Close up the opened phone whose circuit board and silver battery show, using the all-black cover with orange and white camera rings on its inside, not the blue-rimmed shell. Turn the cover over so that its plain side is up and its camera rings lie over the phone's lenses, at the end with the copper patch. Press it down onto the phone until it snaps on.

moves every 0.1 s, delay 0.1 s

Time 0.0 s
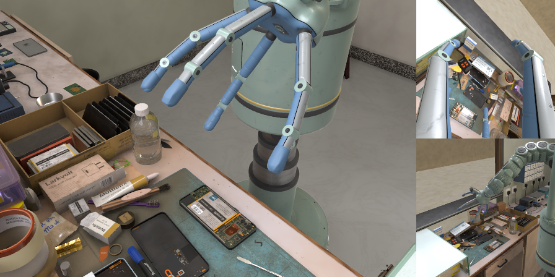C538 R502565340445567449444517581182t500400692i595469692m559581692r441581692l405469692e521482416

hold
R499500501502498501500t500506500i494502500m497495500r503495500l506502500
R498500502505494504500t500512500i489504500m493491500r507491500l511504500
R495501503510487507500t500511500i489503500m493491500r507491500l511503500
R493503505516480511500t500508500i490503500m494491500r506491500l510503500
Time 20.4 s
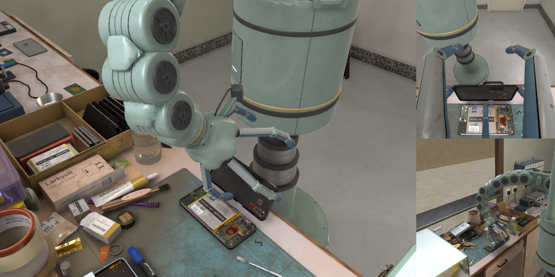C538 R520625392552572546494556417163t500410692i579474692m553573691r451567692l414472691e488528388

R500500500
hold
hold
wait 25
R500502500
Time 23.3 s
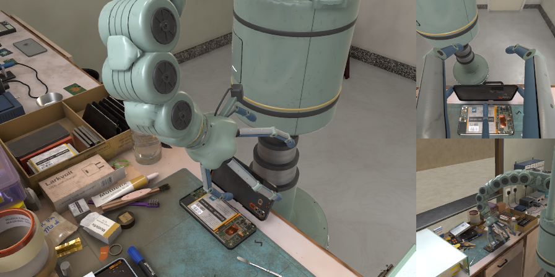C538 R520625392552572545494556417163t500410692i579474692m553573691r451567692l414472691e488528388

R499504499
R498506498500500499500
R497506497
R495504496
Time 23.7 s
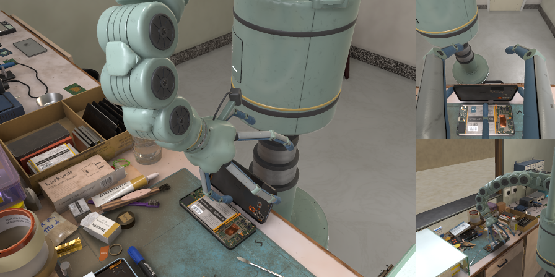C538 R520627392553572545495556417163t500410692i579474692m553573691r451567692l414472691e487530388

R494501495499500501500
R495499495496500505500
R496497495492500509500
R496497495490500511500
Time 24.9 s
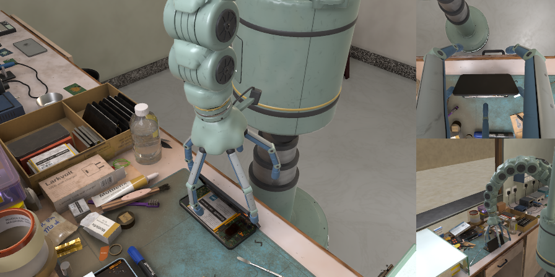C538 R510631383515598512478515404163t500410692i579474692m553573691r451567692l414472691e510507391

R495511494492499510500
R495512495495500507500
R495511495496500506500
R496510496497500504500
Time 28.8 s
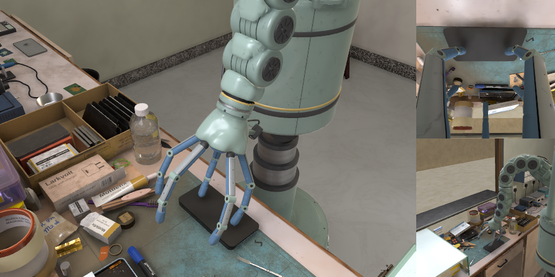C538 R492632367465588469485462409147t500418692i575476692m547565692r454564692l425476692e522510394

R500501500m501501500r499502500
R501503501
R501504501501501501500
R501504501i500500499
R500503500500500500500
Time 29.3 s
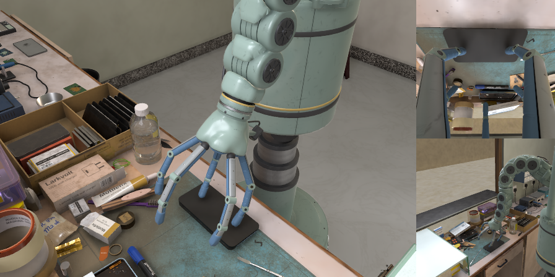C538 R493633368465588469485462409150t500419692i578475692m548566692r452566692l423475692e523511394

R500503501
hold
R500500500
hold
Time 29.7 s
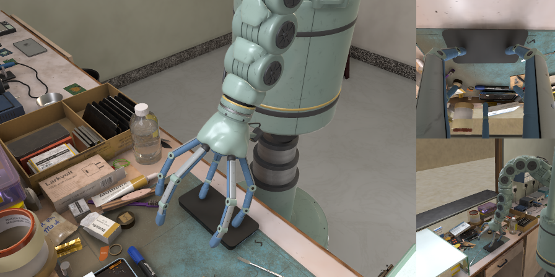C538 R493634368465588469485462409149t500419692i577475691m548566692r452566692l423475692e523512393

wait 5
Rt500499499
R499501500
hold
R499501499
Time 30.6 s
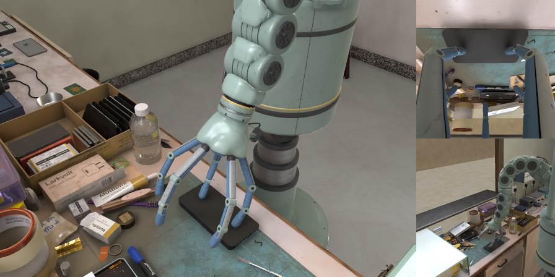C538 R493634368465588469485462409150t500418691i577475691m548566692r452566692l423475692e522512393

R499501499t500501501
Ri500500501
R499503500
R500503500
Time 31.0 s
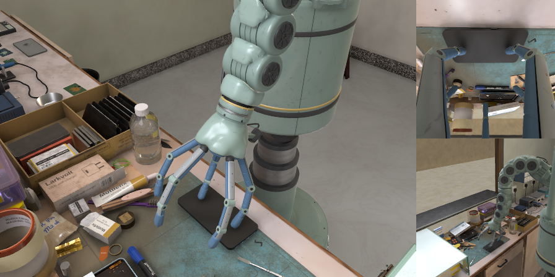C538 R492634367465588469485462409150t500419692i578475691m548566692r452566692l423475692e522512393

R500504500
R500506500t500499500
R500507500
R500508501
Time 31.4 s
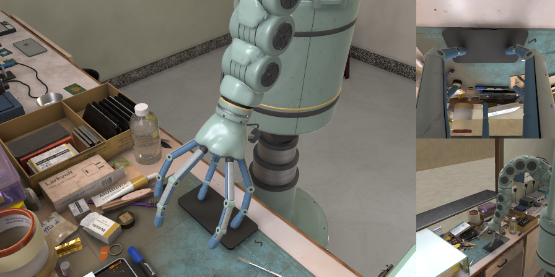C538 R492635367465589470485463409149t500419692i577475692m548566692r452566692l423475692e521512393

R500510501t500499500
R500511501499501502500
R500511501
R500512501t500498500i501500500
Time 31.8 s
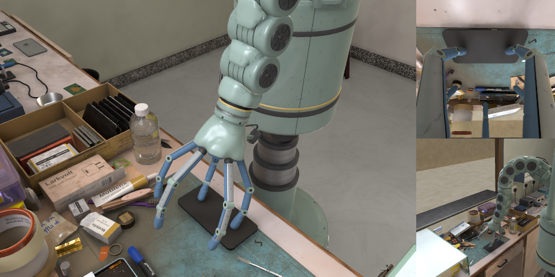C538 R492635367466589471484464408149t500420691i577475691m548566692r452566692l423475692e521512393

R500513501
R500514501t500497500
R500500499500500500500
R500501499500500500500t500496500
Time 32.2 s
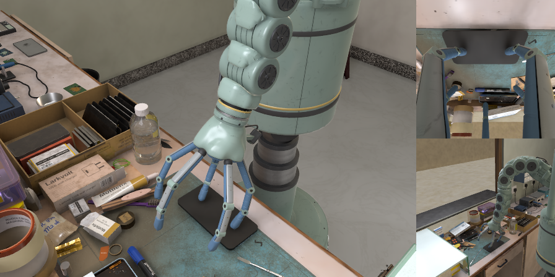C538 R492636367467590472483465408149t500421691i576475690m548566692r452566692l423475692e521512392

R499501498t500498500
Rt500501500
hold
hold
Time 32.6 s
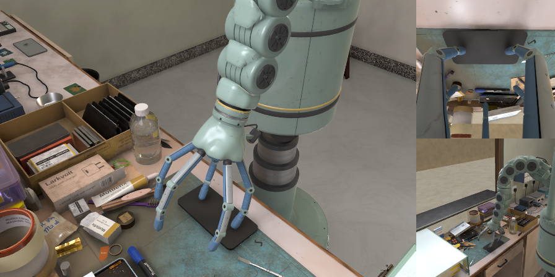C538 R492635367468591473483466407150t500418691i577475691m548566692r452566692l423475692e521512392

R500496499
R500490500t500498501i504499501m502502500r498502500l497499500
R500482500t500492500i509497500m505507500r495507500l492497500
R500477500t500487500i512496500m508511500r492511500l487496500
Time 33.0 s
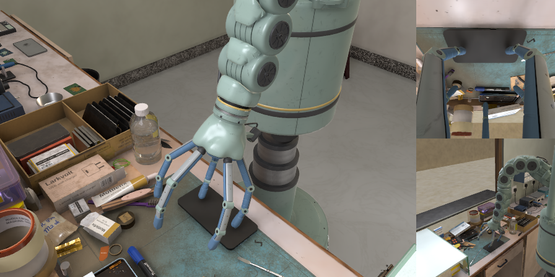C538 R492634367467590472483465408151t500418691i579474691m548566692r452566692l422475692e522510393

R500474500t500489500i510497500m507509500r493509500l489497500
R500473500499500501500
R500473501498500502500r499501500
R500473500498500503500
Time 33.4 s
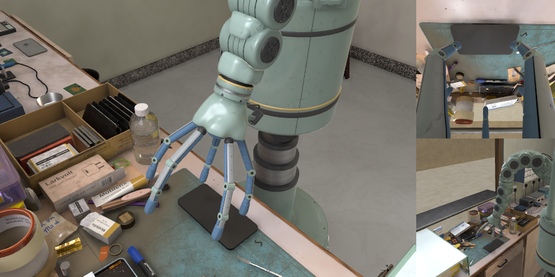C538 R492623367467590471484464408180t500404692i592470692m556578692r444578692l409470692e525501396

R500478499
R500486500499500502500
R500493500
hold
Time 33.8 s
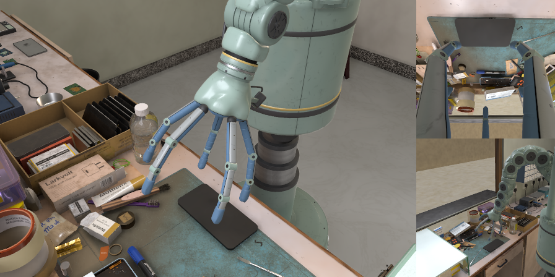C538 R492614367464588468485461409180t500404692i592470692m557578692r443578692l408470692e530493400

hold
hold
hold
hold
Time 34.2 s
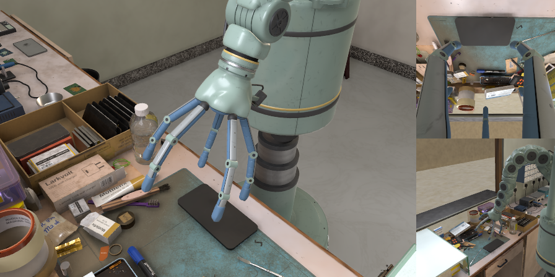C538 R492613367464588468485461409180t500404692i592470692m557578692r443578692l408470692e530493400

hold
hold
hold
hold
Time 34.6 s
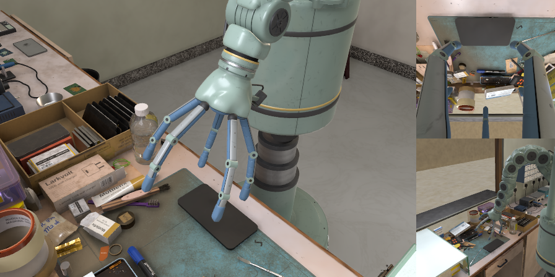C538 R492613367464588468485461409180t500404692i592470692m557578692r443578692l408470692e530493400

hold
hold
hold
hold
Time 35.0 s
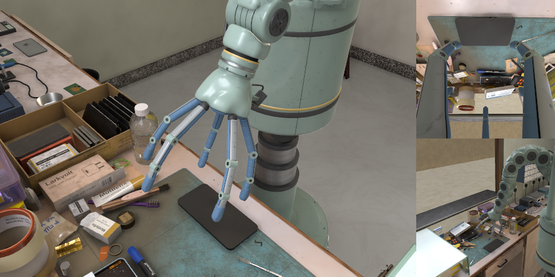C538 R492613367464588468485461409180t500404692i592470692m557578692r443578692l408470692e530493400

done
